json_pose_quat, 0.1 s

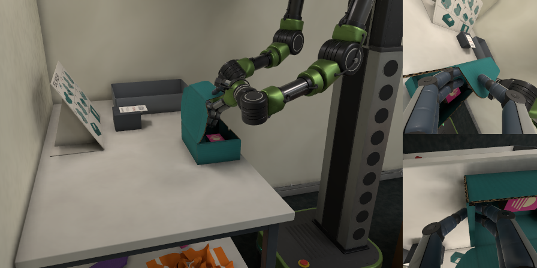R 513 -100 855, 35 7 -93, -3 100 7, 3, tips 0 -10 144, 12 10 146, -12 9 146. L 562 110 1025, 35 -86 -37, -49 -51 70, 24, tips 0 23 145, 12 -19 147, -12 -18 146. Base. Camera 932 1227 1375, -26 -89 -38, -96 28 0
{"right": {"position": [0.513, -0.100, 0.855], "rotation": [0.178, -0.010, 0.983, 0.036], "gripper": 0.003, "thumb": [0.000, -0.010, 0.144], "index": [0.012, 0.010, 0.146], "middle": [-0.012, 0.009, 0.146]}, "left": {"position": [0.562, 0.110, 1.025], "rotation": [0.478, 0.818, -0.132, 0.292], "gripper": 0.024, "thumb": [0.000, 0.023, 0.145], "index": [0.012, -0.019, 0.147], "middle": [-0.012, -0.018, 0.146]}, "base": [0.000, 0.000, 0.000]}

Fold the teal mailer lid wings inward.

{"right": {"position": [0.512, -0.100, 0.846], "rotation": [0.174, -0.011, 0.984, 0.036], "gripper": 0.000, "thumb": [0.000, 0.018, 0.127], "index": [0.012, -0.013, 0.134], "middle": [-0.012, -0.013, 0.135]}, "left": {"position": [0.562, 0.110, 1.011], "rotation": [0.426, 0.803, -0.183, 0.374], "gripper": 0.023, "thumb": [0.000, 0.021, 0.145], "index": [0.012, -0.018, 0.147]}}
